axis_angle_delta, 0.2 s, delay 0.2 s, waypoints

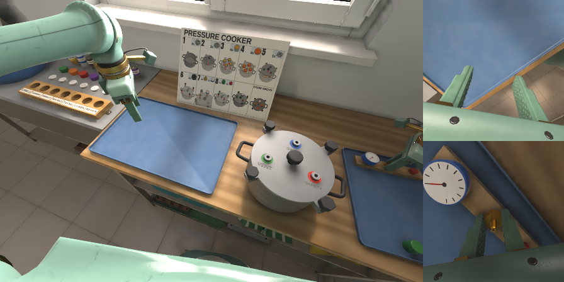R 506 -558 813, 0 1 -100, 80 -61 -1, 23. L 485 280 974, 1 -1 -100, -90 -44 -1, 56. Base. Head 8 54. Camera 158 10 1316, 58 8 -81, 14 -99 0

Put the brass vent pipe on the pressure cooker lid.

right position: 0.0 0.0 2.0; gripper: 0.0
left position: 0.0 0.0 0.0; rotation: -0.12 -0.08 0.99 0.9
base: 0.0 0.0 0.0
head: -0.3 -0.1
